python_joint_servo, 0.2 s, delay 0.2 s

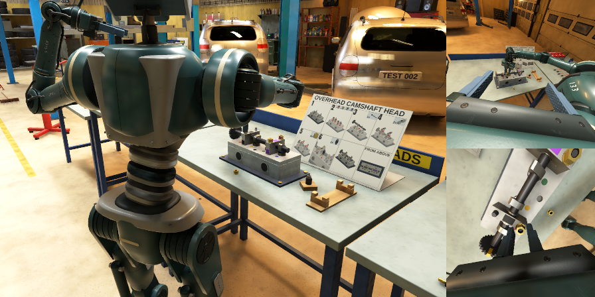R joints 78 10 -79 62 -104 93 122, 556 -41 156, 0 0 -100, -95 -33 0, 25. L joints 17 66 61 132 -47 88 7, 239 270 531, 55 -77 -31, -81 -58 0, 110. Torso joints 487. Base. Camera -661 -530 554, 84 41 -35, 43 -90 -1
right.servo_j([1.370, 0.170, -1.375, 1.089, -1.820, 1.624, 2.133])
right.gripper.move(0.025)
left.servo_j([0.288, 1.159, 1.066, 2.310, -0.829, 1.530, 0.129])
left.gripper.move(0.110)
torso.move(0.487)
base.move(0.000, 0.000, 0.000)

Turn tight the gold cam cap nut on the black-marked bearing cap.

right.servo_j([1.396, 0.181, -1.424, 1.095, -1.772, 1.592, 1.234])
